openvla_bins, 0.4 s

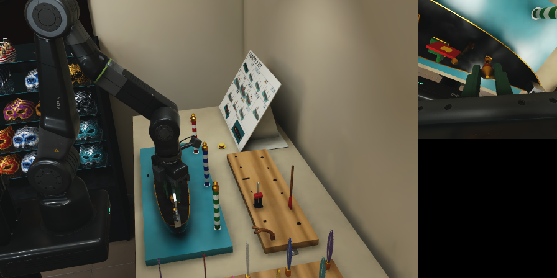R -100 161 1120, 5 86 51, 64 36 -68, 21. Base. Camera 805, -5 -87 -50

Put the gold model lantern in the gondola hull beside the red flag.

128 131 129 128 128 128 1 128 128 128
